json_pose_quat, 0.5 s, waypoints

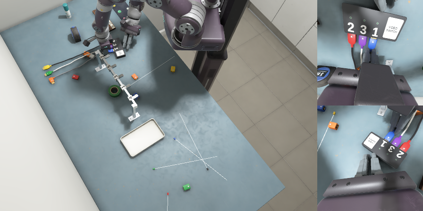R 334 27 21, 25 59 -77, 91 -41 -1, 12. L 447 66 19, 3 0 -100, -34 94 -1, 6. Base. Camera 239 924 1292, -5 -39 -92, -100 2 5
{"right": {"position": [0.334, 0.027, 0.021], "rotation": [0.191, -0.789, -0.510, -0.284], "gripper": 0.012}, "left": {"position": [0.447, 0.066, 0.019], "rotation": [0.015, -0.173, 0.985, -0.001], "gripper": 0.006}, "base": [0.000, 0.000, 0.000]}

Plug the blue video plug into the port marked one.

{"right": {"position": [0.343, 0.032, 0.018], "rotation": [0.188, -0.789, -0.510, -0.287], "gripper": 0.014}, "left": {"position": [0.438, 0.066, 0.017], "rotation": [0.001, -0.173, 0.985, 0.000], "gripper": 0.000}}
